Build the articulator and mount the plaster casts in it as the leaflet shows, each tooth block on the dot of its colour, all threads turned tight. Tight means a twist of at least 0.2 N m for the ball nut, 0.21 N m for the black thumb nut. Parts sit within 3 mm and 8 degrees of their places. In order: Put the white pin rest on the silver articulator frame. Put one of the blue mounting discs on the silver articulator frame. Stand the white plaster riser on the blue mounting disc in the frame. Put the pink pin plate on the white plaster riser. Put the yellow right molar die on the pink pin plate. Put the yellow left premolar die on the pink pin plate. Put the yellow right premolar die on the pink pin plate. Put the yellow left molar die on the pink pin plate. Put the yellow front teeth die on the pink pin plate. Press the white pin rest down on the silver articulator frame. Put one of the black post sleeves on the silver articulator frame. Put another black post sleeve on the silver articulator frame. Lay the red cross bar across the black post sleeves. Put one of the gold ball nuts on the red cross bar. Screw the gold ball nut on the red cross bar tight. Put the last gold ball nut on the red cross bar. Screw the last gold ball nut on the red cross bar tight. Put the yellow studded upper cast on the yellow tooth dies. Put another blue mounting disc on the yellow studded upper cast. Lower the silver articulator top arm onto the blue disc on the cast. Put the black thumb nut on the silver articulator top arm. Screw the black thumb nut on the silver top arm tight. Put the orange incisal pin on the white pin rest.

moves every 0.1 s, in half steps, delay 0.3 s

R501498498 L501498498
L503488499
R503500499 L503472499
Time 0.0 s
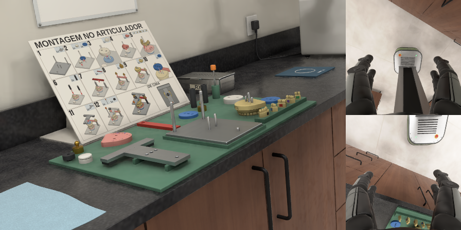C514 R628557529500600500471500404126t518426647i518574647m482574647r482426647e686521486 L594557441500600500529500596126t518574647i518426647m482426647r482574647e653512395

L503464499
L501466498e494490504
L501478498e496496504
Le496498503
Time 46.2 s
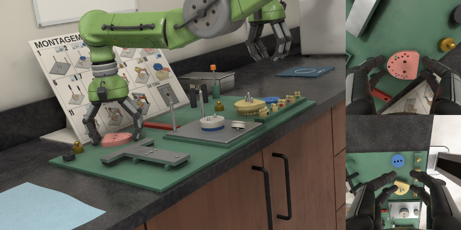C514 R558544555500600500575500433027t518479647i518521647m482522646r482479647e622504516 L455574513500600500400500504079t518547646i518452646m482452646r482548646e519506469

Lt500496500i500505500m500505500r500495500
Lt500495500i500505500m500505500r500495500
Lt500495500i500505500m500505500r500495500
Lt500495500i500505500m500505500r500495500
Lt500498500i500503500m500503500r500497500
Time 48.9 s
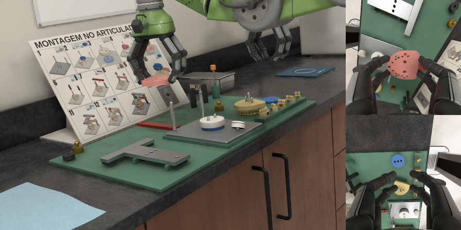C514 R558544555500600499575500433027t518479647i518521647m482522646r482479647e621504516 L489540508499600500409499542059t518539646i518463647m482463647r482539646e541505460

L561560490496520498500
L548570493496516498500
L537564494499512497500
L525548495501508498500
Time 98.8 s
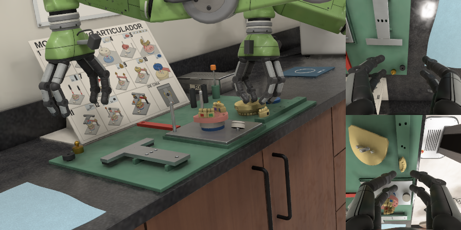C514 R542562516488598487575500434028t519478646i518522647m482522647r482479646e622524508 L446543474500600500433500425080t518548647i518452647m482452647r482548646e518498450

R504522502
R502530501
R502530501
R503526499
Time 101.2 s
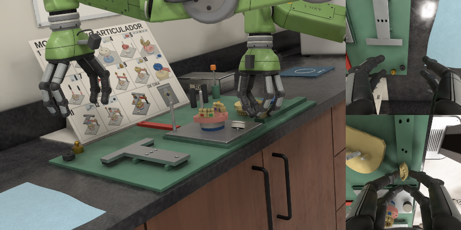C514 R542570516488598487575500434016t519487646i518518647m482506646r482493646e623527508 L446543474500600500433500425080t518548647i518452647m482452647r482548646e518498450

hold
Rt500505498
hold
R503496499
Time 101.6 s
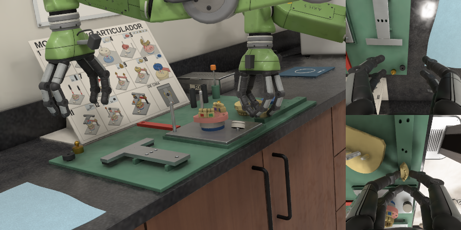C514 R542570516488598487575500434014t519488646i518519647m482505646r482493646e623527508 L446543474500600500433500425080t518548647i518452647m482452647r482548646e518498450

R503484499
R501470498
R493458492
R479450485499500497500
R458444472497500496500
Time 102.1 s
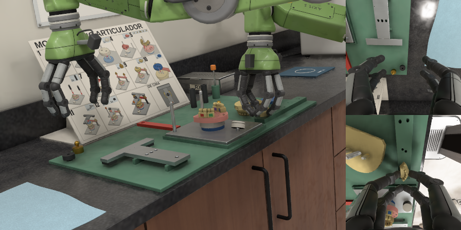C514 R542568516488598487575500434013t519488646i518517646m482505646r482493646e622526508 L446543474500600500433500425080t518548647i518452647m482452647r482548646e518498450

R442442460496500496500
R435448456496500496500
R436456457497500496500
R445472462497502496500
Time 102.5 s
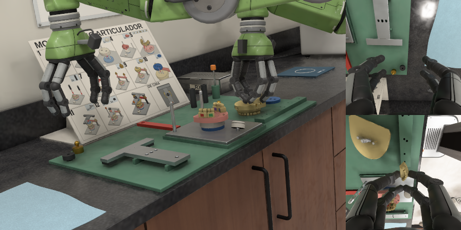C514 R535558512490598486575498434013t519488646i518517646m482505646r482493646e612520509 L446543474500600500433500425080t518548647i518452647m482452647r482548646e518498450

R453488468496502498500
R459504470
R462516472497500501500
R470518479498500499500
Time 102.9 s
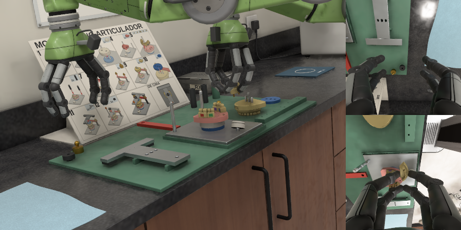C514 R522550503494598484575494434013t519487646i518517646m482505646r482493646e598513507 L446543474500600500433500425080t518548647i518452647m482452647r482548646e518498450

R482514487
R494508495
hold
R504498502499500502500
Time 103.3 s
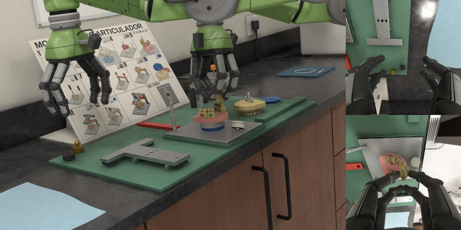C514 R515553498495598482574492434013t519487646i518517646m482505646r482493646e592513506 L446543474500600500433500425080t518548647i518452647m482452647r482548646e518498450

hold
R503498499
hold
R503498499
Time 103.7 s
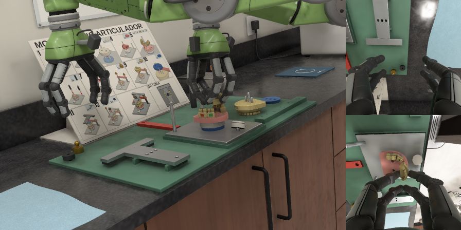C514 R513554497495598482574492434013t519487646i518517646m482505646r482493646e592513506 L446543474500600500433500425080t518548647i518452647m482452647r482548646e518498450

hold
hold
R504506500499500502500
R505514498
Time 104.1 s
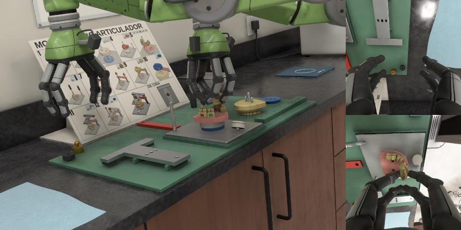C514 R513554497495598482574492434013t519487646i518517646m482505646r482493646e592513506 L446543474500600500433500425080t518548647i518452647m482452647r482548646e518498450

R505518498
R503516499
R503516499
R503514499
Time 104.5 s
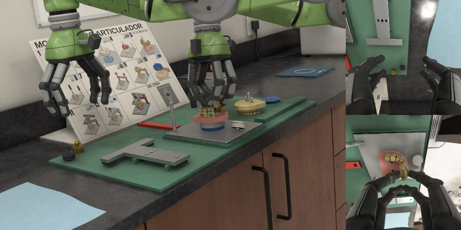C514 R514557497494598482574492434013t519487646i518517646m482505646r482493646e593514506 L446543474500600500433500425080t518548647i518452647m482452647r482548646e518498450

R504508500
hold
hold
R502504501
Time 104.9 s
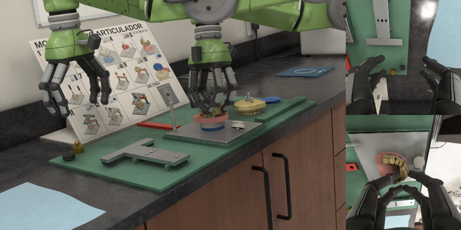C514 R514560497494598482574492434013t519487646i518517646m482505646r482493646e593516506 L446543474500600500433500425080t518548647i518452647m482452647r482548646e518498450

R502510501
R504508500
hold
hold
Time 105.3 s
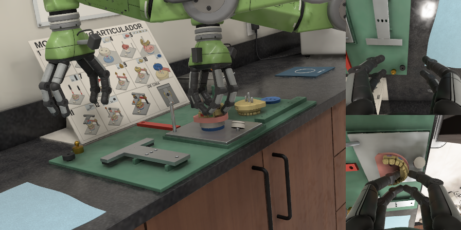C514 R514561497494598482574492434013t519488646i518517646m482505646r482493646e593516506 L446543474500600500433500425080t518548647i518452647m482452647r482548646e518498450

Rt500504499i500492497m500494497r500506497
Rt500501500i500497499m500498499r500502499
Rt500499500i500501500m500501500r500499500
Rt500498500i500501500m500501500r500499500
Rt500497500i500501500m500502500r500498500
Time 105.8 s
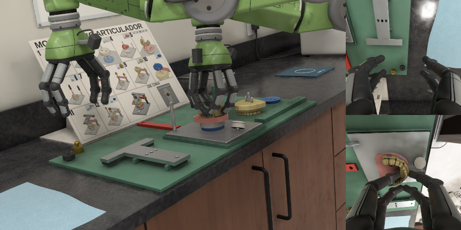C514 R514561497494598482575493434013t519488646i518517646m482505646r482493646e593516506 L446543474500600500433500425080t518548647i518452647m482452647r482548646e518498450

Rt500496501i500502500m500502500r500498500
Rt500492501i500505500m500507500r500493500
Rt500489501i500506499m500513500r500489500
Rt500487502i500504500r500490501
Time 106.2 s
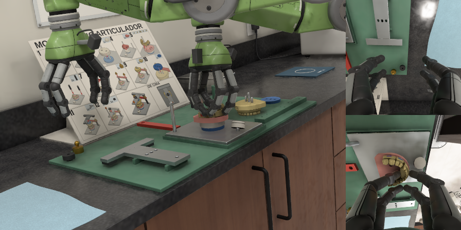C514 R514561497494598482575493434016t519487645i518520647m482507646r482492646e593516506 L446543474500600500433500425080t518548647i518452647m482452647r482548646e518498450

Rt500488503i500501500r500493501
Rt500490502i500497500
Rt500490502i500496500r500498500
Rt500491502
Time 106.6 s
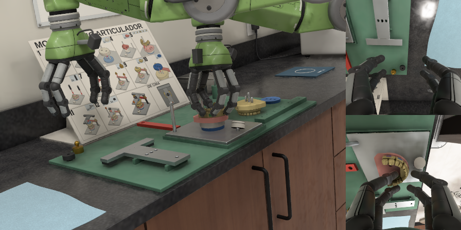C514 R514561497494598482574492434028t519481645i518525646m482517646r482483646e593516506 L446543474500600500433500425080t518548647i518452647m482452647r482548646e518498450

R502506501498500499500
Rt500493503
R504506502t500494503
R504504502
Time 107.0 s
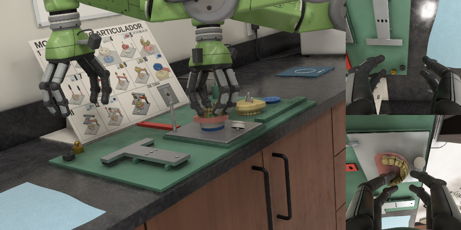C514 R514560497494598482574493434029t519476645i518521647m482521646r482479647e593516506 L446543474500600500433500425080t518548647i518452647m482452647r482548646e518498450

R504492502
R504478500t499494502
R504466500500496500500t499499501
R507464499500490500500t500501499i500505500m500505501r500495500
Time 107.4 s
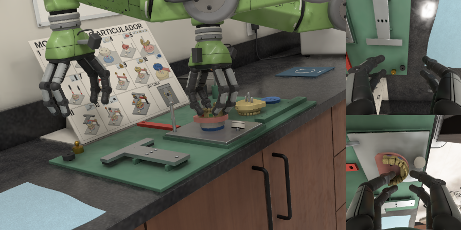C514 R514560497494598482574492434030t519475647i518521647m482521646r482479647e593516506 L446543474500600500433500425080t518548647i518452647m482452647r482548646e518498450

R513472496503476499500t500497498i500510500m500511500r500490500
R516482495505460498500t501495498i500511500m500512500r500489500
R520488492507446499500t500496499
R522490491507436499500
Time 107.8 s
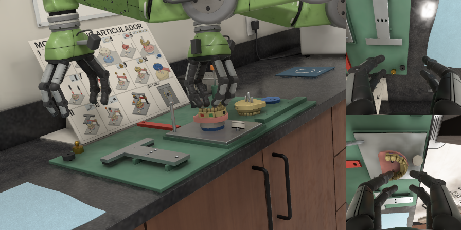C514 R514555497495598482577492436034t518471648i518522647m482521646r482478647e592513506 L446543474500600500433500425080t518548647i518452647m482452647r482548646e518498450

R524492492508432502500i500502500r500498500
R525494490508430502500
R525498490508430502500
R527502491507430504500
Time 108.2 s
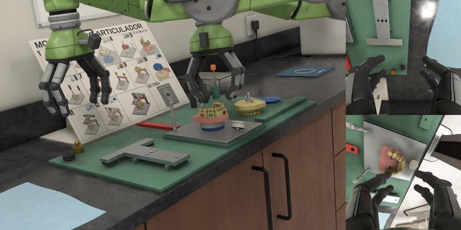C514 R518552495502599486596494474049t518467647i518532647m482533646r482468647e593508504 L446543474500600500433500425080t518548647i518452647m482452647r482548646e518498450

R527508491506430505500
R525514490506430505500
R525524490506432505500
R525532490504436506500
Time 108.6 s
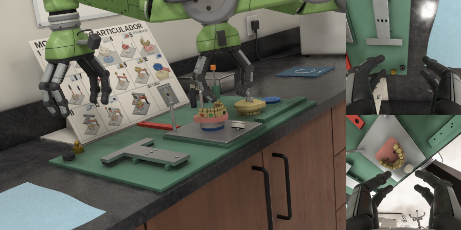C514 R522552494505600493598497518050t518467647i518533647m482533646r482467647e595506502 L446543474500600500433500425080t518548647i518452647m482452647r482548646e518498450

R522534491502444505500
R519530494502454505500
R514522498500468504500
R510514498501480503500
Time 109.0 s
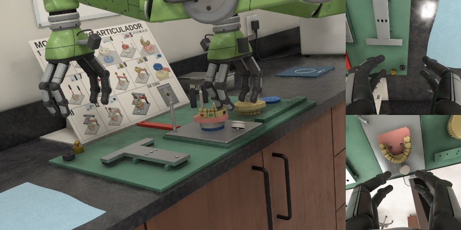C514 R527557492503600499578499563050t518467647i518533647m482533646r482467647e601508500 L446543474500600500433500425080t518548647i518452647m482452647r482548646e518498450

hold
hold
hold
hold
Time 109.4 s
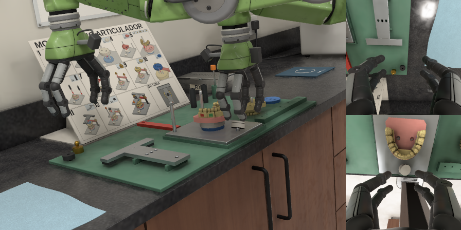C514 R529562491500600500559500581050t518467647i518533647m482533646r482467647e606511500 L446543474500600500433500425080t518548647i518452647m482452647r482548646e518498450

hold
R504510502
R504522502
R504526500499498502500
R503522499
R502520501
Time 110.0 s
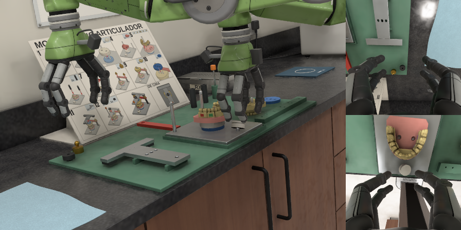C514 R530563491500600500559500581050t518467647i518533647m482533646r482467647e606511500 L446543474500600500433500425080t518548647i518452647m482452647r482548646e518498450

R502518501
hold
hold
R504500500
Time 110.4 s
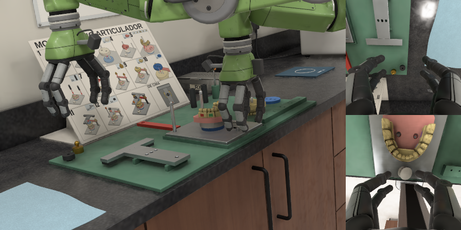C514 R529568491500600500558500582050t518467647i518533647m482533646r482467647e606514500 L446543474500600500433500425080t518548647i518452647m482452647r482548646e518498450

Rt500505500i500495500m500495500r500505500
Rm500490500
Rt500505500i500495500m500495500r500505500
Rt500505500i500495500m500495500r500505500
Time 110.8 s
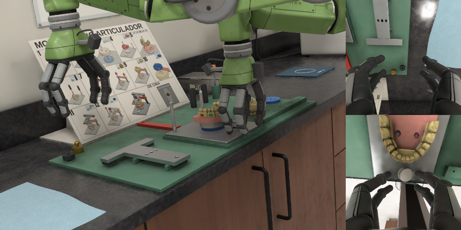C514 R530570491499600500558500582050t518467647i518533647m482533646r482467647e607514500 L446543474500600500433500425080t518548647i518452647m482452647r482548646e518498450

Rt500505500i500495500m500497500r500505500
Rt500503499i500495499m500494499r500505499
Rt500502500i500498500m500499500r500502500
Rt500503499i500496499m500497499r500504499
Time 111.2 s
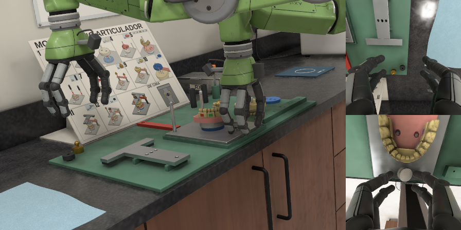C514 R530570491499600500558501582037t518474647i518527647m482526646r482473647e607514500 L446543474500600500433500425080t518548647i518452647m482452647r482548646e518498450

Rt500506499i500492498m500493498r500508498
Rt500499500i500500501m500501500r500500501
Rt500498501i500502501m500503501r500497501
hold
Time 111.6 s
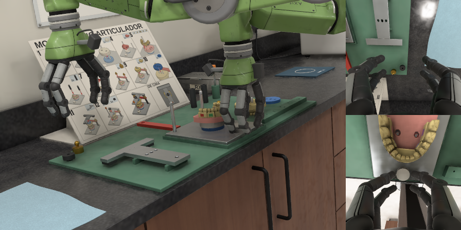C514 R530570491499600500558501582029t518478646i518523646m482522646r482478646e607514500 L446543474500600500433500425080t518548647i518452647m482452647r482548646e518498450

Rm500502501r500498500
hold
hold
R502498501t500505500i500495500m500495500r500505500
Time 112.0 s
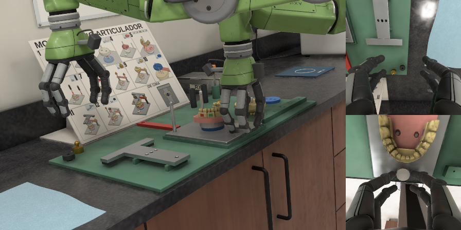C514 R530570491499600500558501582031t518476647i518523647m482524646r482477647e607514500 L446543474500600500433500425080t518548647i518452647m482452647r482548646e518498450

hold
Rt500505500i500495500m500495500r500505500
Rt500500499i500500499m500495500r500505500
Rt500500499i500500499m500495500r500505500
Rm500495500r500505500
Rm500495500r500505500
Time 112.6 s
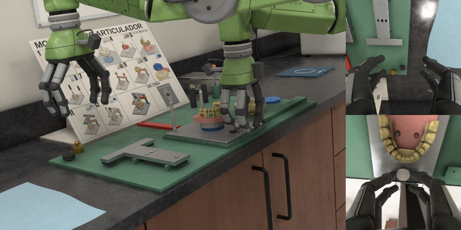C514 R529569491499600500558501582026t518479647i518522647m482519646r482481647e607514500 L446543474500600500433500425080t518548647i518452647m482452647r482548646e518498450

Rm500495500r500505500
Rm500495500r500505500
Rm500495500r500505500
Rm500495500r500505500
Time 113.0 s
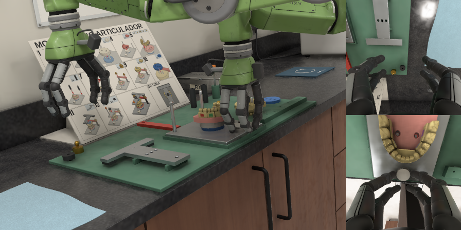C514 R529570491499600500558500582028t518478647i518522647m482513647r482487647e607514500 L446543474500600500433500425080t518548647i518452647m482452647r482548646e518498450

Rm500495500r500505500
Rt500502499i500496499m500497498r500503498
Rt500506498i500491497m500493496r500507496
Rt500509497i500486495m500489493r500511493
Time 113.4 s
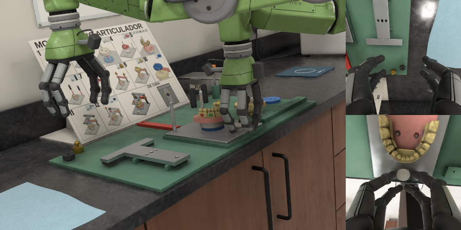C514 R529570491499600500558501582028t518478646i518522647m482508647r482493647e607514500 L446543474500600500433500425080t518548647i518452647m482452647r482548646e518498450

Rt500509497r500511494
Ri500488496m500489495r500511495
R502500501
hold
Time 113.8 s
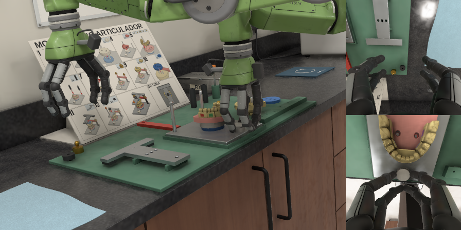C514 R529570491499600500558501582025t518480646i518520646m482506645r482494645e607514500 L446543474500600500433500425080t518548647i518452647m482452647r482548646e518498450

R503502499
hold
hold
hold
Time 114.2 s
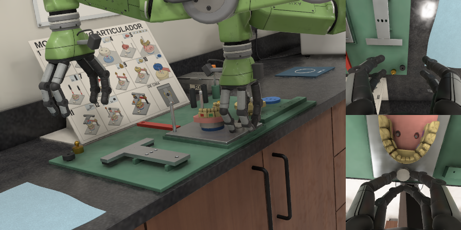C514 R529570491499600500558500582025t518480646i518520646m482506645r482494645e606515500 L446543474500600500433500425080t518548647i518452647m482452647r482548646e518498450

hold
Rt500504499i500494499m500495498r500505498
Rt500499500i500499500m500499500r500501500
Ri500501500m500501500r500499500
Rt500498500i500502500m500502500r500498500
Rt500498500i500502500m500502500r500498500
Rt500497500i500503500m500503500r500497500
Rt500492500i500509500m500513500r500487500
Rm500518500r500481500
Rt500496501i500507501m500516501r500483501
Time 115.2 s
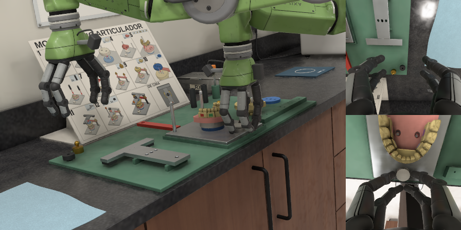C514 R529570491499600500558500582030t518477646i518523646m482508646r482492646e607515500 L446543474500600500433500425080t518548647i518452647m482452647r482548646e518498450

Rt500501501m500510501
Rt500502500i500502500
Ri500502500m500502500
Ri500502500
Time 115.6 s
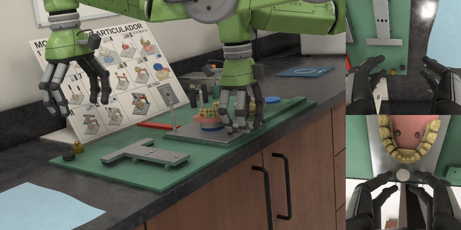C514 R529570491499600500558500582044t518470646i518530646m482523646r482477646e606515500 L446543474500600500433500425080t518548647i518452647m482452647r482548646e518498450

Rm500501500
hold
R504490502i500502500
R504474502
R501456503500502500500i500499500
R500442504i500497500
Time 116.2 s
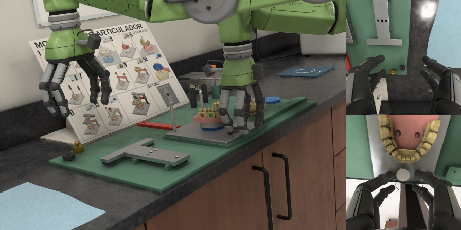C514 R529569491499600500558500582045t518472646i518533647m482528647r482472647e607514500 L446543474500600500433500425080t518548647i518452647m482452647r482548646e518498450

R497434519501506498500t500504500i500495500m500495500r500505500
R492428538501512498500i500495500
R483430561500520500500t500504500i500495500m500496500r500504500
R478440581500526500500t500502500i500495500
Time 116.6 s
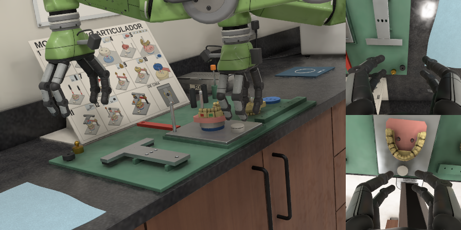C514 R529560492499600500559501581044t518472646i518532647m482528647r482472647e606511500 L446543474500600500433500425080t518548647i518452647m482452647r482548646e518498450

R473450594500530500500i500495500
R471456597500532500500t500502500i500497499m500496499r500504499
R472464600500532500500t500506499i500493498m500491498r500509498
R472474600502532501500t500500501i500499500m500501500r500499500
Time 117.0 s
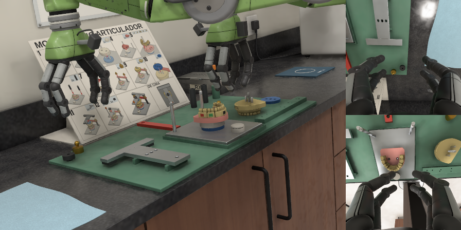C514 R524546508499600500573501568033t518477646i518525647m482523647r482477647e599502506 L446543474500600500433500425080t518548647i518452647m482452647r482548646e518498450

R472488600502532501500i500500501m500503501r500497501
R472504600502532501500r500495501
R472518600502534501500t500499500
R472532600502534501500
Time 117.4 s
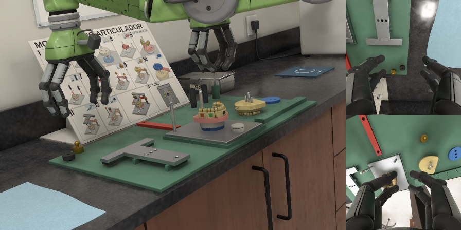C514 R517540530500600500587500549028t518478647i518522646m482521646r482479646e591497515 L446543474500600500433500425080t518548647i518452647m482452647r482548646e518498450

R471540597501532503500
R472542596501530503500
R476538589501528503500
R480534575503526504500
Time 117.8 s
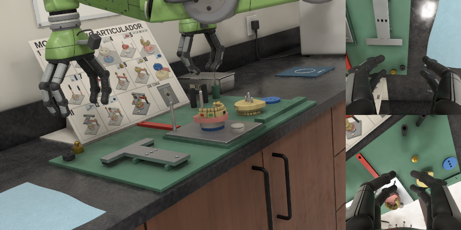C514 R511546551501600499596499527030t518477647i518523647m482523647r482477647e583496525 L446543474499600500433500425080t518548647i518452647m482452647r482548646e518498450

R486526555503520504500
R491518536503512504500
R495510520501506503500
hold
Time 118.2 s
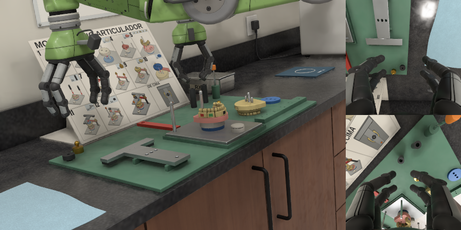C514 R506554567501600499600499509030t518477647i518523647m482523647r482477647e576492534 L446543474500600500433500425080t518548647i518452647m482452647r482548646e518498450

hold
hold
hold
hold
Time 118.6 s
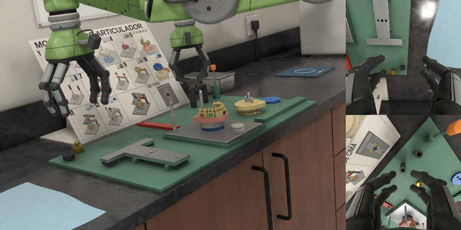C514 R505555570500600499600500506030t518477647i518523647m482523647r482477647e575491536 L446543474500600500433500425080t518548647i518452647m482452647r482548646e518498450

R503510499
R504522497502502501500
R504530497
R503528499
R503526499
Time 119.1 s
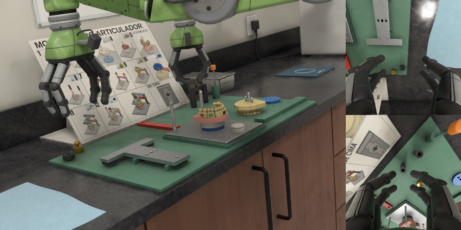C514 R505557570500600500600500506030t518477647i518523647m482523647r482477647e575492536 L446543474500600500433500425080t518548647i518452647m482452647r482548646e518498450

R505522498
R505512498
hold
hold
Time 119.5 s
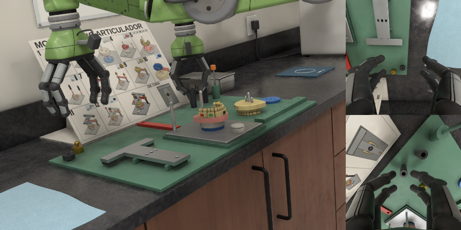C514 R505563570500600500600500506030t518477647i518523647m482523647r482477647e575493536 L446543474500600500433500425080t518548647i518452647m482452647r482548646e518498450

Rt500504500i500497500m500497500r500503500
Rt500506500i500495500m500495500r500505500
Ri500495500m500495500r500505500
Rt500506500i500495500m500495500r500505500
Rt500506500i500495500m500495500r500505500
